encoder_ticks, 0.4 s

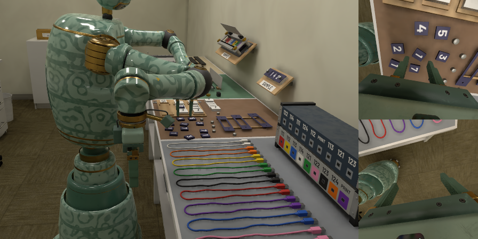R joints 88 19 90 120 55 122 -1, 160 -580 159, 0 0 -100, 0 -100 0, 110. L joints 98 31 -110 115 104 -85 16, 404 111 62, 0 0 -100, 100 -7 0, 47. Torso joints 303. Base. Camera 154 -1306 557, 15 93 -34, 99 -15 3
3044,2261,3068,3419,2674,3437,2039,110,3158,2400,791,3356,3237,1081,2232,47,303,0,0,2048

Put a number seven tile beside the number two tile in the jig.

3045,2262,3068,3419,2673,3437,2038,110,3131,2290,796,3297,3228,1087,2276,47,303,0,0,2048
